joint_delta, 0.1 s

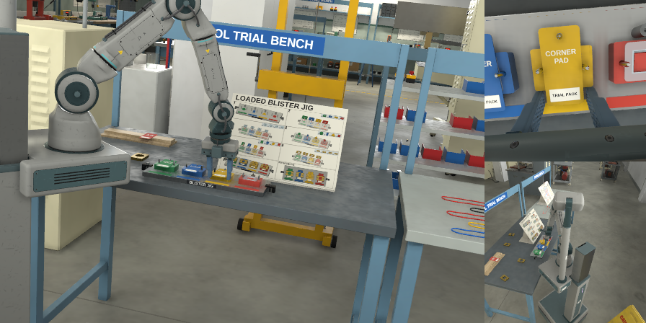R joints 25 40 7 119 7 15 -62, 507 -124 880, 15 7 -99, 58 -82 3, 53. Torso joints 593. Base. Camera -677 -1470 1423, 66 70 -26, 74 -66 11

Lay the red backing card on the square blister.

R500492500501500506501507 B500500500
